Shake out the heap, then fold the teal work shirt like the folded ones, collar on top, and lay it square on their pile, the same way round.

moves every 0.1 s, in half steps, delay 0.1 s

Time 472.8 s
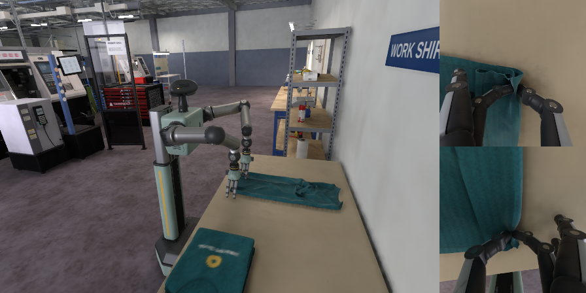C522 R513704571499600497463497407000t500489643i523578645m500506644r477578645e488592517 L538704626496599490535511593000t500513642i523414642m500496641r477422645e541595698

R487494502 L484494503
R478494503 L475492507
R470494507500498500500 L466492508
R468494509 L462496509
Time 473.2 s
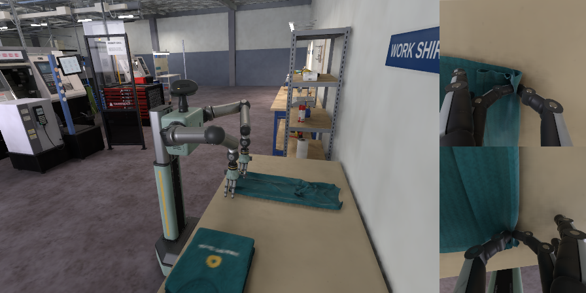C522 R510703572499600497463496407000t500489643i523578645m500506644r477578645e487591517 L534703627496599490535511593000t500513643i523414642m500496641r477422645e541595698

R468496509500498500500 L462498509500498500500
R468500507 L462500509
R468500507500498500500 L463500509500498500500
R467500506 L463500511
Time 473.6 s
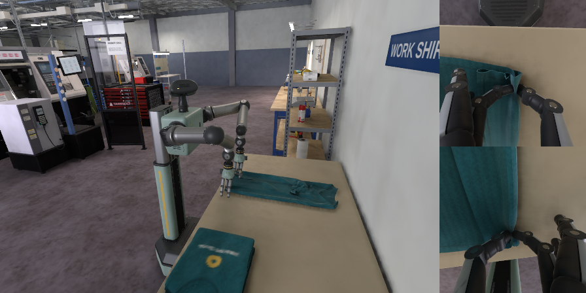C522 R503702573499600497464497407000t500489643i523578645m500506644r477578645e487591516 L526702629496599490534511593000t500513643i523414642m500496641r477422645e541595699

R467500506500498500500 L462498509e500498494
R467500506500496500500 L462500509500498500500e501496496
R467500506 L462500509
R467500506499498502500 L462500509
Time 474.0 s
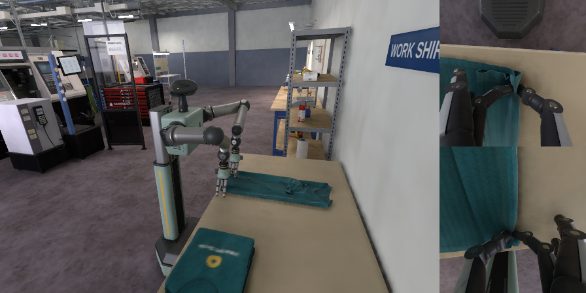C522 R496702575499600497466497406000t500489643i523578645m500506644r477578645e486592515 L517702631497599490533511594000t500513643i523414642m500496641r477422645e541595699

R467500506 L463500509500498500500
R467502506500498500500 L463502509
R467502506 L462502509
R467500506500498500500e503498503 L462500509
